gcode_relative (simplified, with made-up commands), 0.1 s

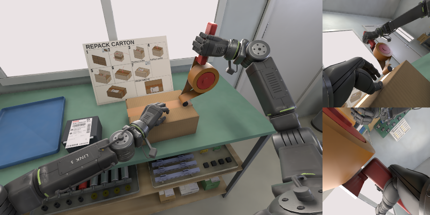R 586 -381 1154, 98 19 7, -19 97 12, 8, tips -14 4 100, 19 25 66, 4 25 66, -7 22 65, -16 26 66. L 495 -228 941, 40 -68 -61, -31 53 -79, 10, tips 13 -30 103, 18 -52 105, 3 -53 105, -11 -53 102, -23 -55 92. Base. Head -26 41. Camera 124 -37 1346, 68 -32 -66, -43 -90 0

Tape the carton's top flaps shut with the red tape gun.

T1 G91 G1 X1.3 Y9.5 Z0.2 A-0.7 B0.0 C0.0 S7.4
T2 G91 G1 X0.0 Y0.0 Z0.0 A0.0 B0.0 C0.0 S40.3
